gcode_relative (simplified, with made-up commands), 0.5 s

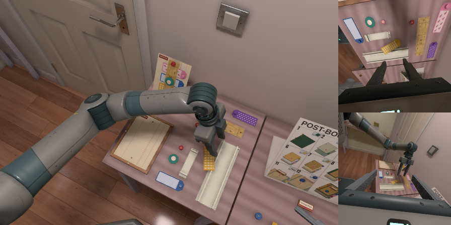R 460 -292 1117, 25 89 -38, 95 -16 26, 128. L 641 -61 916, 5 -34 -94, 99 16 -1, 60. Base. Camera 309 -94 1735, 36 26 -89, 59 -81 0

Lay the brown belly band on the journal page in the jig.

T1 G91 G1 X0.4 Y0.2 Z-0.1
T2 G91 G1 X103.7 Y13.2 Z-24.5
